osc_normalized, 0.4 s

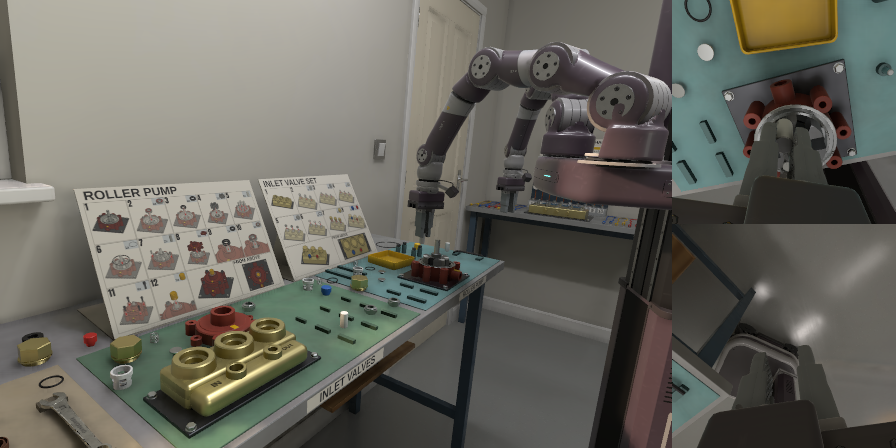R 132 -590 152, 0 -1 -100, -79 -62 1, 24. L 419 -121 127, 1 1 -100, -74 -67 -2, 14. Base. Camera 364 1067 378, 25 -95 -20, -96 -27 5

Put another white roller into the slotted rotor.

[-0.001, 0.002, 0.001, 0.000, 0.000, 0.000, 0.48, -0.110, -0.063, -0.088, 0.001, 0.001, -0.092, 0.99, 0.000, 0.000, 0.000]
